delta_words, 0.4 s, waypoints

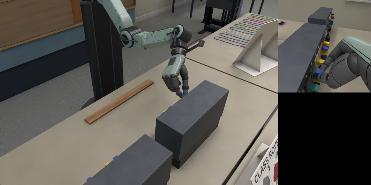R 184 586 766, 34 85 -39, -74 -1 -67, 0, tips 19 42 148, 22 69 150, 8 54 76, -13 51 67. Base. Camera 754, 0 60 80, 100 0 0

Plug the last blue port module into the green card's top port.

R right 9 up 1 near 8 tipaway 0 open 1t504517494i503482493m500500500r500500500 B500500500
